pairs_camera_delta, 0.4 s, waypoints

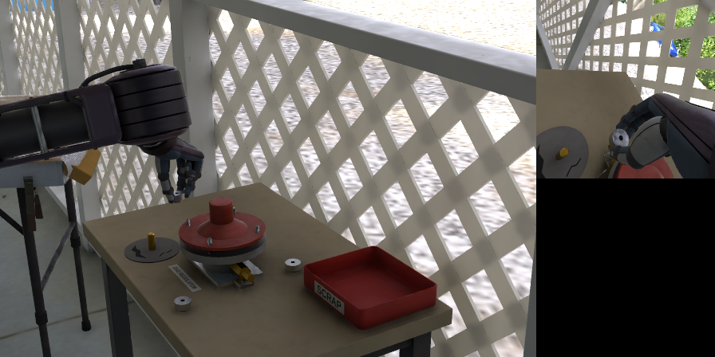R -152 24 1347, 3 93 37, 53 -33 78, 18, tips 12 23 104, 20 54 106, 5 53 105, -9 36 47, -18 35 42. Base. Camera 613, -3 -93 -36

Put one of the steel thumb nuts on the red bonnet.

position x=+19 y=+10 z=-52 rotation rx=+0.0 ry=+7.0 rz=+2.4 grip=-15 thumb thumb_x=+1 thumb_y=+12 thumb_z=-3 index index_x=-1 index_y=-8 index_z=-2 middle middle_x=+0 middle_y=-4 middle_z=-2 ring ring_x=+0 ring_y=+0 ring_z=+0 little little_x=+1 little_y=-1 little_z=+1 | base forward=+0 left=+0 turn_left=+0.0
